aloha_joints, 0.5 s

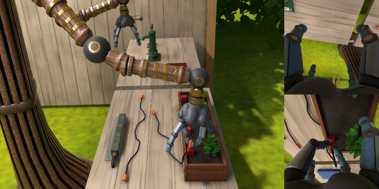R joints 55 44 -46 43 24 -85 51, 615 -700 933, -14 -7 -99, 26 -97 3, 11, tips 0 -16 179, 116 0 177, 3 14 177, -116 0 177. L joints 67 32 -73 102 32 -109 140, 609 368 1065, 0 0 -100, 57 -82 0, 195, tips 0 110 179, 110 0 179, 0 -110 179, -110 0 179. Torso joints 646. Base. Camera 161 -1708 1731, 22 86 -46, 96 -28 -6
[1.169, 0.550, -1.278, 1.779, 0.557, -1.899, 2.443, 1.00, 0.000, 0.110, 0.179, 0.110, 0.000, 0.179, 0.000, -0.110, 0.179, -0.110, 0.000, 0.179, 0.956, 0.776, -0.803, 0.755, 0.421, -1.478, 0.899, 0.05, 0.000, -0.016, 0.179, 0.116, 0.000, 0.177, 0.003, 0.014, 0.177, -0.116, 0.000, 0.177, 0.646, 0.000, 0.000, 0.000]

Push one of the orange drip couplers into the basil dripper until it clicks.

[1.170, 0.550, -1.278, 1.784, 0.557, -1.903, 2.444, 1.00, 0.000, 0.110, 0.179, 0.110, 0.000, 0.179, 0.000, -0.110, 0.179, -0.110, 0.000, 0.179, 0.978, 0.770, -0.819, 0.794, 0.426, -1.503, 0.905, 0.00, 0.000, 0.004, 0.166, 0.116, 0.000, 0.177, 0.000, -0.012, 0.161, -0.116, 0.000, 0.177, 0.645, 0.000, 0.000, 0.000]
